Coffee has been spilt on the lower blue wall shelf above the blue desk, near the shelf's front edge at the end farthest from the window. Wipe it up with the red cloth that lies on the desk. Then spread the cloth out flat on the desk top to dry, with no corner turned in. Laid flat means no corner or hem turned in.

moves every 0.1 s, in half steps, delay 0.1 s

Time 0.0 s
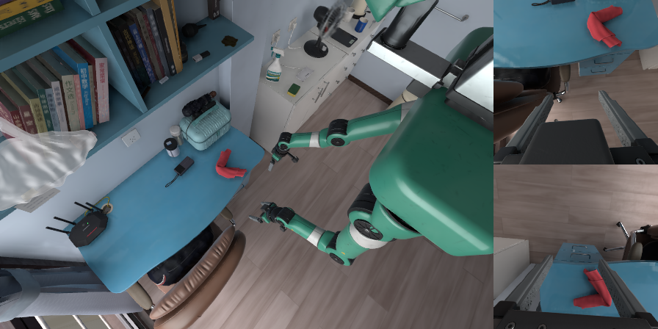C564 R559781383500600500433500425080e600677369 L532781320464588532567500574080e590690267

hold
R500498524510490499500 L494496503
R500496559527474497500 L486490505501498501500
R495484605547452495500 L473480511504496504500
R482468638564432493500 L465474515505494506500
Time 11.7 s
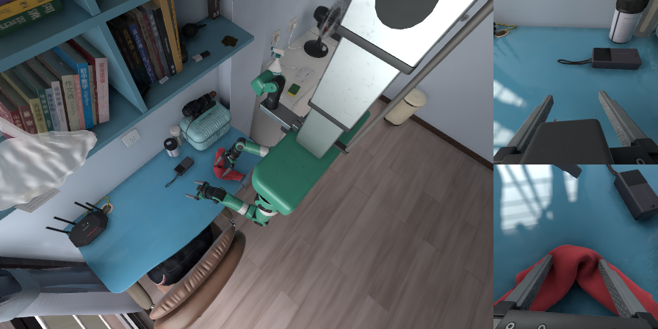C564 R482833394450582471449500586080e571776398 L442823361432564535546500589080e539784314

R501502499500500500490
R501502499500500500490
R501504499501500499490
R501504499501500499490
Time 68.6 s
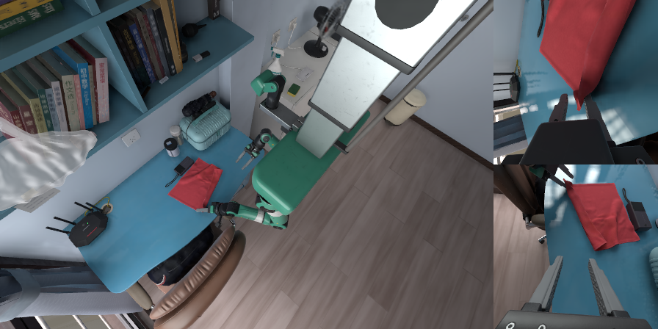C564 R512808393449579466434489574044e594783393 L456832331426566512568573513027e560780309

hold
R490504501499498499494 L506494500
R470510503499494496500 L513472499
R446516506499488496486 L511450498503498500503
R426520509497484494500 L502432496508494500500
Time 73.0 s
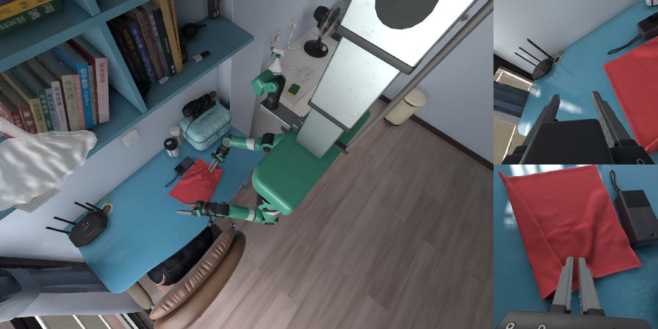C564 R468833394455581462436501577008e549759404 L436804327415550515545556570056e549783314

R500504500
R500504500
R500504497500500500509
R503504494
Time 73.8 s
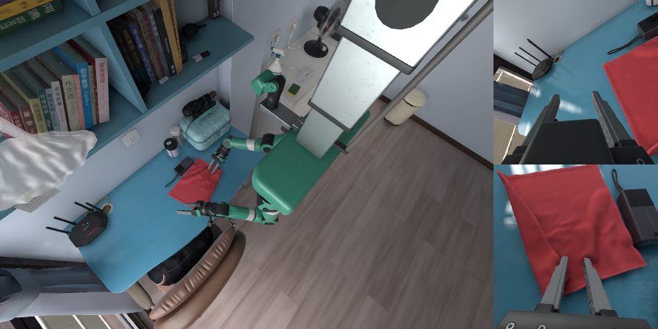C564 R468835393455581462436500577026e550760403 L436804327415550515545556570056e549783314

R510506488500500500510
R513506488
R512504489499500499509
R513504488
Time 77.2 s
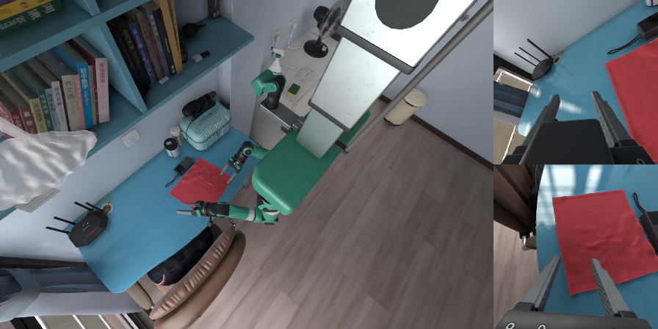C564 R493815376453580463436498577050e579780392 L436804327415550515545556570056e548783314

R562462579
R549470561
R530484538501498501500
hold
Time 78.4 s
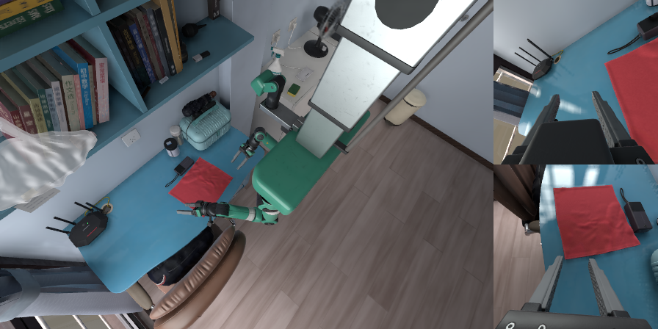C564 R506808392451579463435495576044e587782395 L436804327415550515545556570056e549783314

hold
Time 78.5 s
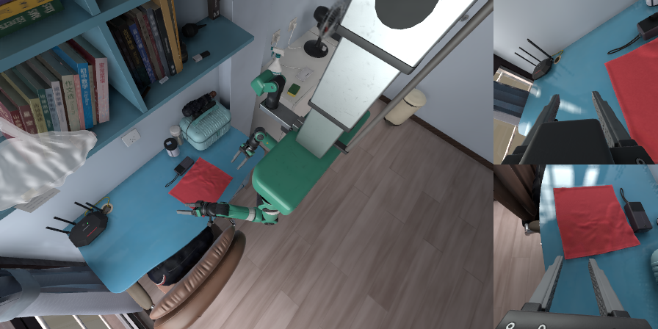C564 R505808392451579463435495576044e587782395 L436804327415550515545556570056e549783314

hold
hold
hold
hold
hold
hold
hold
R500498500
done
